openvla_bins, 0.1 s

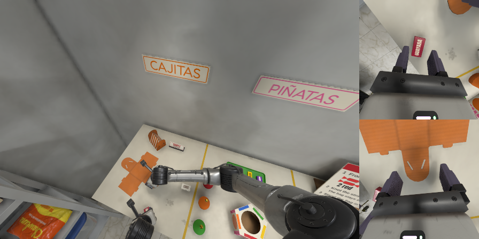R -155 338 750, -37 41 84, 46 -70 54, 86. L -166 474 634, -14 33 94, 87 -41 27, 44. Base. Camera 861, 0 -65 -76

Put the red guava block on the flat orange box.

125 130 130 126 130 131 233 128 129 130 127 127 131 119 128 128 128
